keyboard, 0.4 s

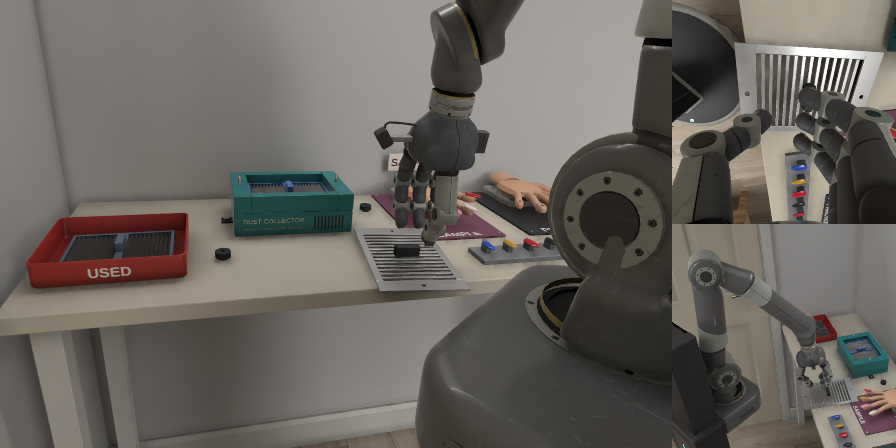R 155 258 672, -4 99 13, -15 -13 98, 27, tips 0 -26 176, 30 24 178, 0 24 178, -30 24 178. Base. Camera 347, 2 37 93, 100 -6 0

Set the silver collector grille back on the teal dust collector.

> a2 f1 w8 k1 x1
